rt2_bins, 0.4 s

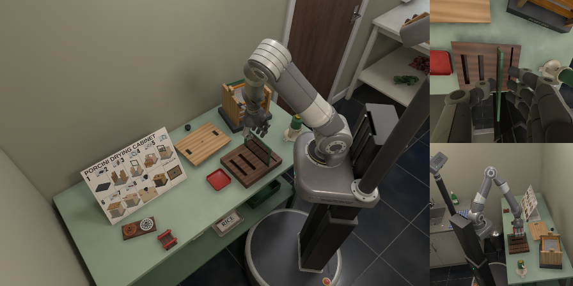R 321 -246 198, -10 -9 -99, -69 -71 13, 21, tips 0 -23 175, 30 21 178, 0 21 178, -30 22 178. Base. Camera 371 781 1357, 9 -63 -77, -99 -13 -1

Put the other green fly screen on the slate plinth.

0 127 128 122 128 128 128 219 128 128 128 128 128 128 128 128 128 128 128 128 128 128 128
